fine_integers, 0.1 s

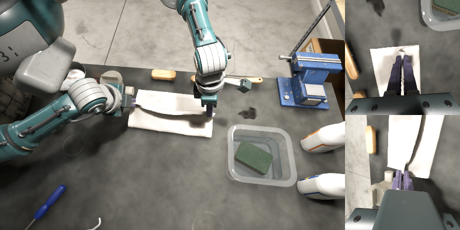R 218 158 880, -23 40 -88, 62 -64 -46, 4. L 396 329 876, 12 10 -99, 68 -74 0, 4. Camera 539 72 1411, -35 27 -90, 63 78 -1
21836,15802,88036,-24787,-9650,999,408,39594,32911,87564,-28715,-11176,-2263,386

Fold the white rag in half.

19419,18323,86070,-23789,-9255,1208,0,37193,35728,85475,-28995,-11281,-1108,0
